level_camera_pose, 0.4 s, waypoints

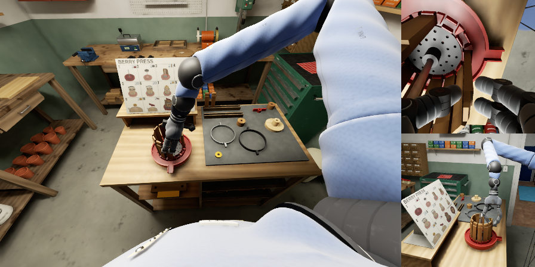R -156 521 360, -38 92 -7, 8 -4 -100, 16, tips 0 -20 177, 15 18 178, -15 19 178. Base. Head -10 50. Camera 1540, 0 77 64, 100 0 0
R461630340462592493508496400016t500500500i500500500m500500500 B500500500 E500500

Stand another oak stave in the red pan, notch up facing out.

R461630340462592493508496400023t500497500i500504500m500502500
